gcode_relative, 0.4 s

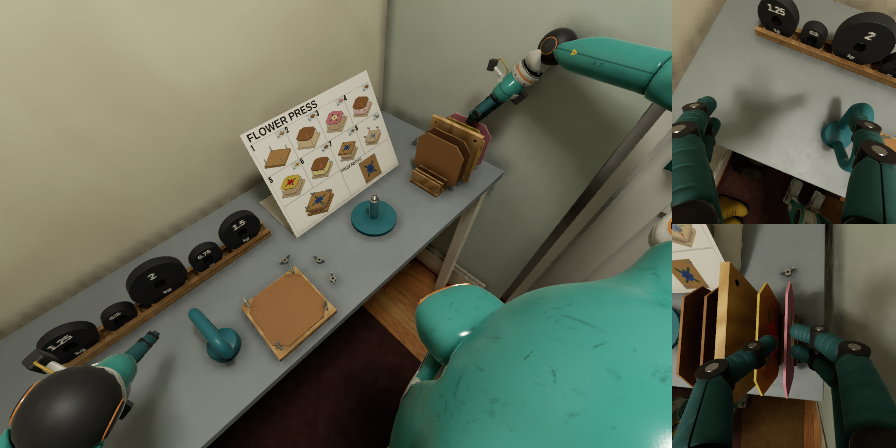R 550 -547 967, 47 23 -85, 21 -97 -14, 13, tips 0 -16 145, 12 14 146, -12 14 146. L 391 430 1001, 51 27 -82, 46 -89 -1, 126, tips 0 75 145, 12 -74 147, -12 -74 147. Base. Camera 99 184 1483, 55 -30 -78, -56 -83 -7

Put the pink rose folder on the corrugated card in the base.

T1 G91 G1 X7.7 Y2.2 Z-13.5 A0.0 B0.0 C0.0 S6.0
T1 M100 (thumb) 0.0 3.2 0.0
T1 M100 (index) 0.0 -4.1 0.0
T1 M100 (middle) 0.0 -3.8 -0.1
